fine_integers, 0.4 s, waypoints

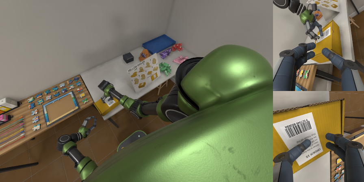R 573 -24 100, 3 50 -87, 2 87 50, 33, tips 0 -26 145, 12 24 147, -12 24 146. L 457 140 150, 52 -83 -19, -56 -17 -81, 14, tips 0 16 145, 12 -15 146, -12 -15 147. Base. Camera 87 -38 948, 40 -30 -86, -59 -80 0
57303,-2422,10037,444,30149,7996,3277,0,-2597,14526,1151,2404,14674,-1152,2377,14634,45726,13970,14988,13233,-20118,19818,1412,0,1633,14546,1151,-1481,14628,-1152,-1497,14685,0,0,0

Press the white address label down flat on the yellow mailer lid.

54252,-2747,9162,437,30257,8143,4606,0,-3865,14763,1152,2414,14669,-1152,2387,14629,45768,14036,15014,13235,-20142,19812,1394,0,1700,14562,1152,-1328,14621,-1152,-1485,14690,-8,10,4
